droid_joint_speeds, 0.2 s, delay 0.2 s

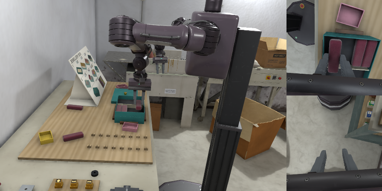R joints 88 62 -138 37 -71 48 122, 360 -636 73, -16 25 -96, 84 55 0, 38. L joints 95 28 -111 121 -71 -6 107, 345 74 113, 0 -1 -100, 96 27 0, 28. Torso joints 834. Base. Camera 85 1108 592, 21 -90 -38, -97 -25 6

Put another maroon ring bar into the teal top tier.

[0.00, 0.00, 0.00, 0.00, 0.00, 0.00, 0.00, 0.66, -0.15, -0.03, -0.10, -0.11, 0.11, -0.18, -0.09, 0.78, 0.000, 0.000, 0.000, 0.00]
